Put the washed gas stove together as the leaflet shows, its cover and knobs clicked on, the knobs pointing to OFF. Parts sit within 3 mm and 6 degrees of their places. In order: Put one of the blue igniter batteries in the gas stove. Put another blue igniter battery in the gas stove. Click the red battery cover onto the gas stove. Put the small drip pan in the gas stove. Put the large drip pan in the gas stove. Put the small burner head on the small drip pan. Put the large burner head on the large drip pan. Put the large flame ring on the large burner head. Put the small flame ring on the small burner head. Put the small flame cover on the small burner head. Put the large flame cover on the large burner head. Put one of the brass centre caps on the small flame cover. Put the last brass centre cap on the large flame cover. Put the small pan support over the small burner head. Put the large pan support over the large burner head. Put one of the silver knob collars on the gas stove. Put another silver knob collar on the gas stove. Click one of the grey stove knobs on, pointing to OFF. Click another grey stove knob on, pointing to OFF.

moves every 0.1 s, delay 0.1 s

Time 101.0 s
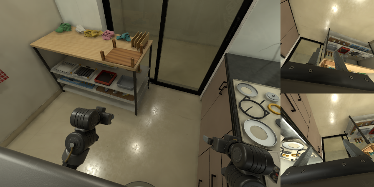C550 R590648305514583554403500525102e575646212 L459648338514583554403500524044e426645249

B568500501
B572500500
B573500500
B573500500
B572500501
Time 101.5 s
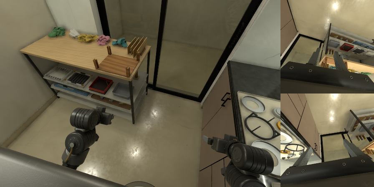C550 R590648305514583554403500525102e575646211 L459648338514583554403500524044e426645249

B571500501
B569500501
B564500500
B558500500
B552500500
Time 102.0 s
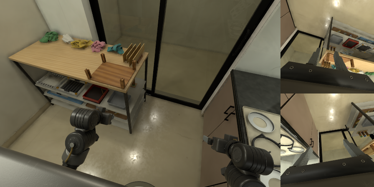C550 R590648305514583554403500525102e575646210 L459648337514583554403500524044e425645248

B547500501
B539500501
B531500500
B521500500
L499499497 B513500500
